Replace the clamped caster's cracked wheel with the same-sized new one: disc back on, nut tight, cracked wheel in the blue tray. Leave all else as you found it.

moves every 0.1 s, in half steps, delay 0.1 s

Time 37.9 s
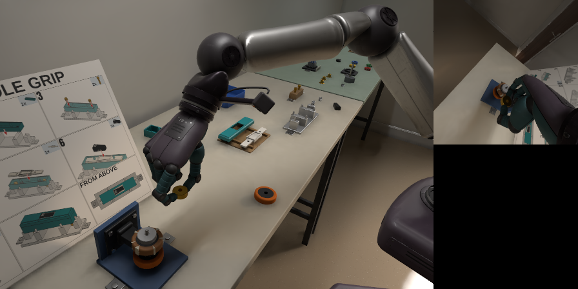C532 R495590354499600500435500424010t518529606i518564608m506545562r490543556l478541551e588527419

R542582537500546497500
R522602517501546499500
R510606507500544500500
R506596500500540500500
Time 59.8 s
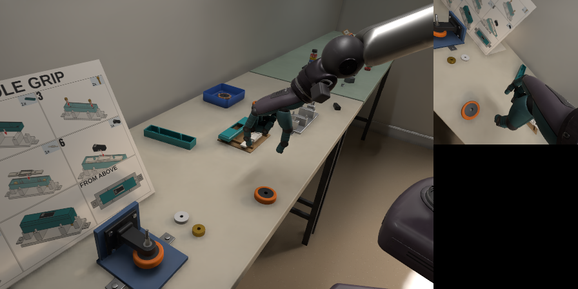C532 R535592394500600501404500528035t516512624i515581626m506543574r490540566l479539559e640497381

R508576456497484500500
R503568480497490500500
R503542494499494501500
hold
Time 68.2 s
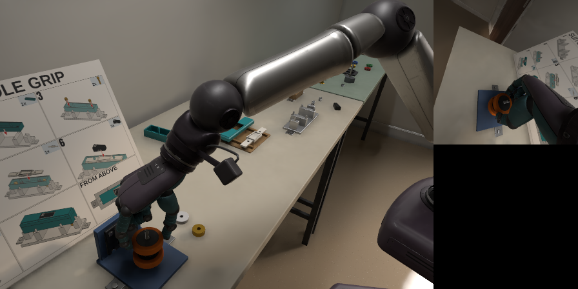C532 R481601338500600500409500458028t514518624i515576625m506545562r490543556l478542551e579526396

Rt500488502i499515502m500499506r500500503l500499501
Rt500476500i499523499m500499508r500499504l501498503
Rt501473498i500525496m500499508r500498508l501497505
Rt501481497m500500506l501499506
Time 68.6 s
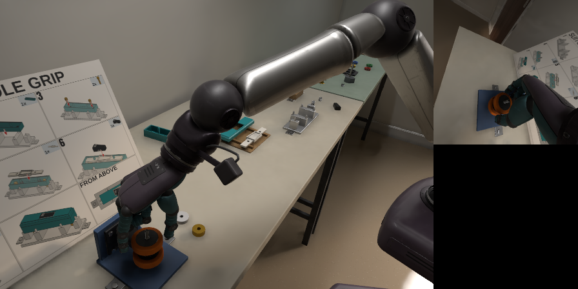C532 R481601338500600500409500458052t514502626i515594627m506544570r490542559l479540553e579526396

hold
Ri500503500r500500502l500500503
Rt500499500r500500502
hold
hold
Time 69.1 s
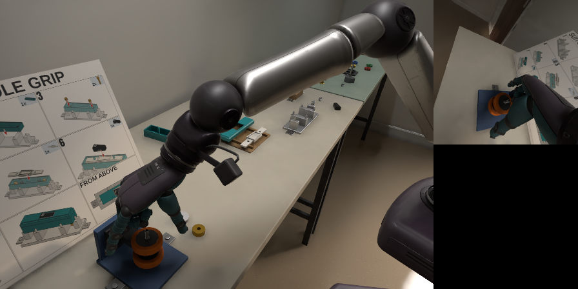C532 R481601338500600500409500458072t515488623i515606623m506544574r490541566l479539559e579526396

Rt500510502i500483501
R503496500t500513501i500482498
R503494500t500514501i500485495
R503488500i501487483
R503470503i501489486
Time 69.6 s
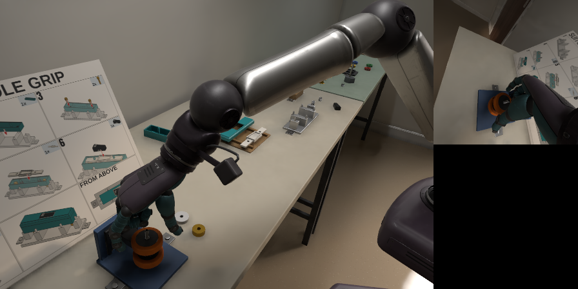C532 R481600338500600500409500458047t515502627i515586620m506544574r490541566l479539559e579526396

R507450510t500500497i501490490
R519440540t500505493i500497497
R531444573t501511485i500497499
R542464604t501511484i500499500
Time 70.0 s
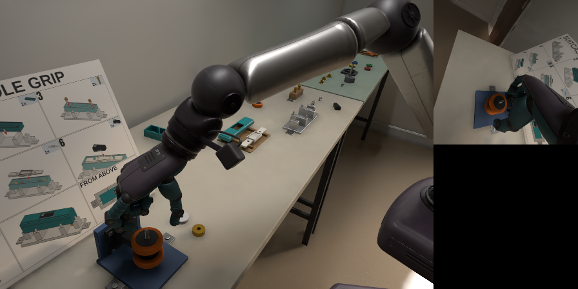C532 R482593342500600500409500458036t515508621i516574607m506544574r490541566l479539559e584522400

R546486620t501509488
R545524615t499498502i500498500
R539556598t500502502i501494499m500500498r500500498l500501499
R527586563t500502498i500499500m500499500r500499500l500501500
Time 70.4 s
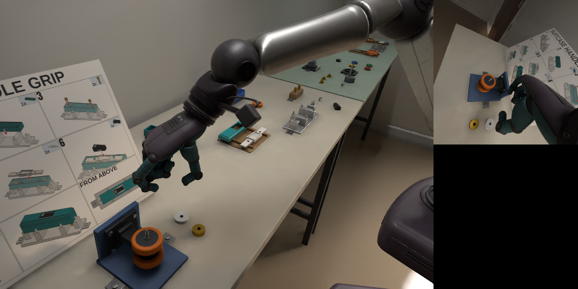C532 R489592361499600500409500458027t516516610i517573607m506544574r490541566l479539559e593519411

R515598530t501508494i501497499m500500499r500500498l500501499
R506592509t501510495i501494498m500500497r500500497l501500497e473528515
R504572501t500501499i499503500m500500501r500500501l501500501
R503544500i499505501r500500502
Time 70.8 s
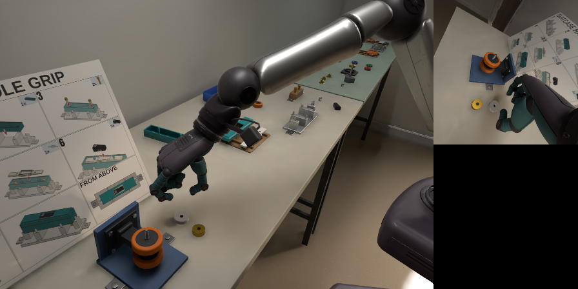C532 R491608367500600500409500458015t517525605i518567606m506544572r490540564l479539557e590523414

Rl500500502
Rl500500501
Rt500499500
hold
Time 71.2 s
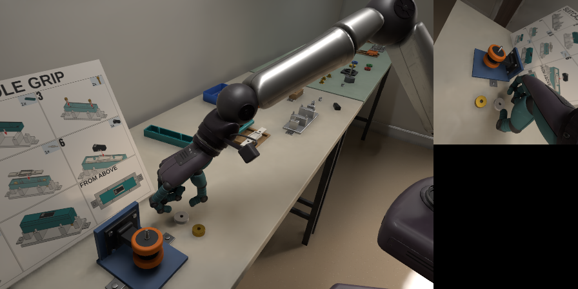C532 R491612367500600500409500458022t516521606i517573607m506543574r490541566l479539560e589524414

hold
R504516499
R507532499
R507540499
R504534499
hold
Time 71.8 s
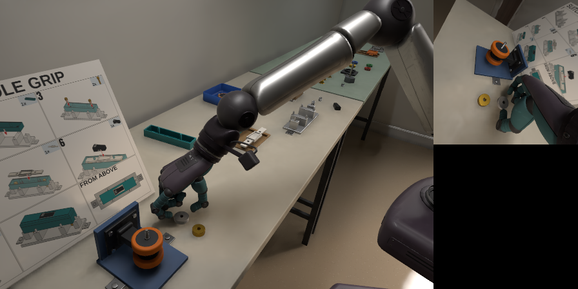C532 R492617367500600500409500458022t516521606i517573607m506543574r490541566l479539560e587525414

R503508500
hold
R503500500
Ri500500501
hold
Rt501505500i501496501
hold
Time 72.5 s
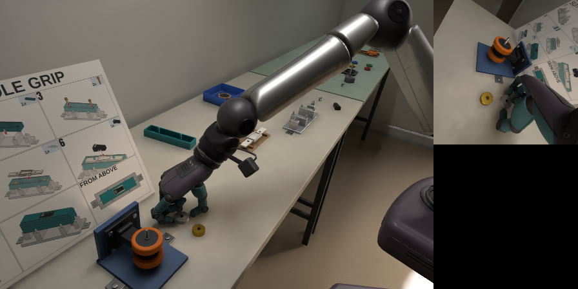C532 R492619367500600500409500458021t516522606i517572607m506543574r490541566l479539560e587525414

Ri501495500
Rt500502500i500495500
hold
Rt500498500i499500500
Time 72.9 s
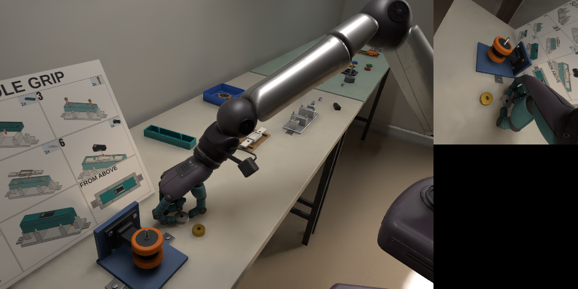C532 R492619367500600500409500458015t517525606i517567607m506543574r490541566l479539560e587525414

Rt500500499i500498499m500500498r500500499l500500499
Rt500504499i500496499m500500497r500500497l500500497
R503490500t500505499i501496499m500500497l501500497
R503470500t501506499i501495499m500500497r500500497
R500442500t501506498i501494498m500500497r500500497l501501498
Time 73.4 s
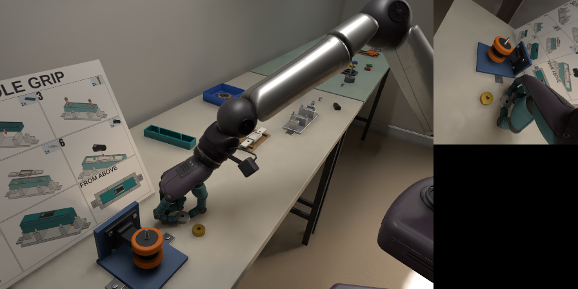C532 R492618367500600500409500458014t517526606i518566607m506543571r490540563l479539557e587525414

R501416501m500500497l500500498
R501396499m500500497r500500497l500500498
R500384494i501493498m500500497r500500497l500500498
R491390473m500500497l500501498
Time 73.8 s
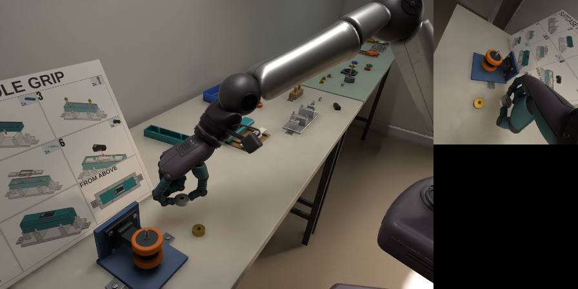C532 R492599366500600500409500458013t518527606i517567608m506544566r490540559l479540554e593520413

R478410443m500500497r500501497l500501498
R468440412499500499500
R461466393
R459490392m500501499r499501499l500501499e442526440
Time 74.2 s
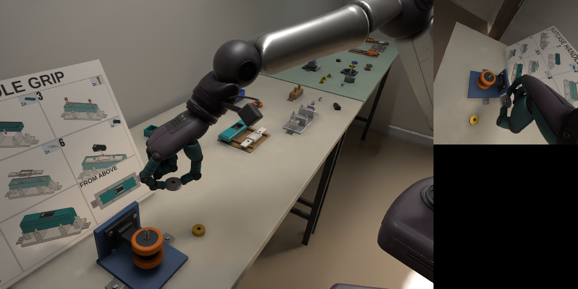C532 R487590354500600500409500458013t518527606i517567608m506543564r490541557l478541552e589520406

R462508400
R472522422
R482532450t499505498m500501499r500501499
R492530474
